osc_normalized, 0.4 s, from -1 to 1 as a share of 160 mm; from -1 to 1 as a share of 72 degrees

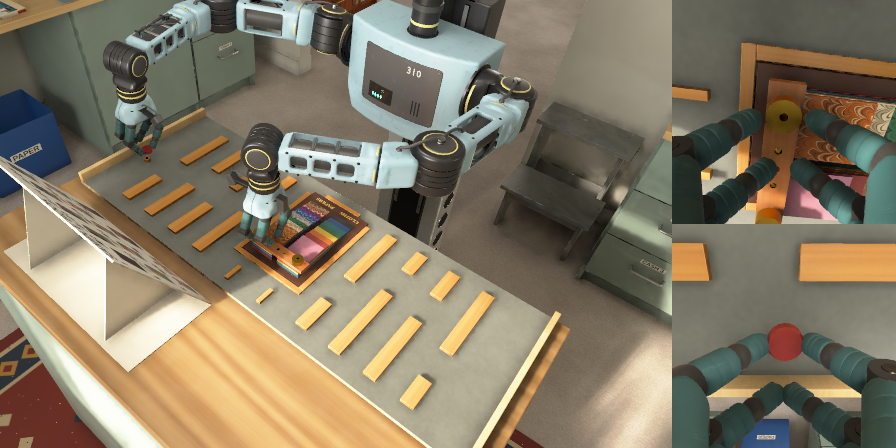R 514 -446 78, 0 -8 -100, 100 1 0, 18, tips 18 -16 131, 19 18 131, -19 6 127, -19 -7 127. L 523 -28 69, 0 0 -100, -99 -12 0, 27, tips 19 21 130, 19 -22 131, -19 -13 128, -19 12 128. Base. Camera 1045 509 862, -57 -40 -71, -62 78 6

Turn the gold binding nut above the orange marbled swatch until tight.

[0.000, 0.000, 0.000, 0.000, 0.000, 0.000, 0.94, 0.000, 0.000, 0.000, 0.000, 0.000, 0.000, 0.000, 0.000, 0.000, 0.000, 0.000, 0.000, -0.074, -0.065, 0.002, 0.003, -0.002, 0.660, 0.51, 0.000, 0.000, 0.000, 0.000, 0.000, 0.000, 0.000, -0.024, 0.010, 0.000, 0.026, 0.010, 0.000, 0.000, 0.000]
